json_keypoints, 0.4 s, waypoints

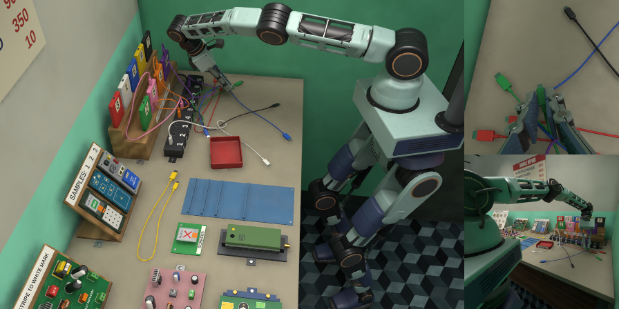R 456 -379 56, -53 0 -85, -1 100 1, 11. Base. Camera 676 949 1044, -13 -69 -71, -98 18 0
{"arm": {"points": [519.8, -379.7, 157.9, 456.1, -394.9, 56.2, 455.8, -363.6, 56.5]}, "base": [0.0, 0.0, 0.000]}

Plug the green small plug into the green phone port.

{"arm": {"points": [528.2, -337.1, 295.4, 504.4, -361.8, 180.0, 507.1, -342.1, 177.0]}, "base": [0.0, 0.1, 0.000]}
